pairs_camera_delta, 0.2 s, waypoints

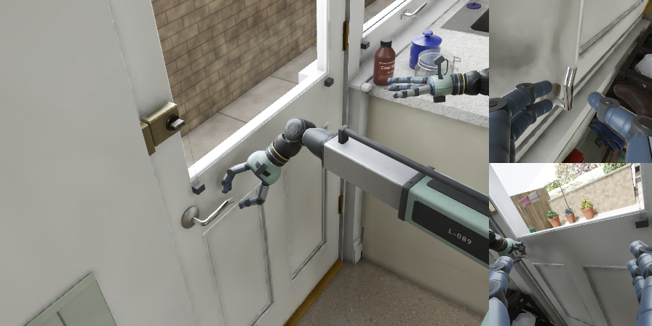R 426 -208 1372, -98 5 21, 18 -34 92, 126, tips 0 -75 146, 12 74 147, -12 74 147. L -22 84 1261, -64 65 41, 68 72 -9, 39, tips 0 28 145, 12 -28 146, -12 -28 146. Camera 1791, -10 -78 -62

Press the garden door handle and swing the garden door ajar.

R: position x=+0 y=+0 z=+0 rotation rx=+0.1 ry=+0.0 rz=+0.0 | L: position x=-18 y=+15 z=+13 rotation rx=-2.2 ry=-2.0 rz=-0.4 grip=-8 thumb thumb_x=+0 thumb_y=-5 thumb_z=+0 index index_x=+0 index_y=+4 index_z=+0 middle middle_x=+0 middle_y=+4 middle_z=+0
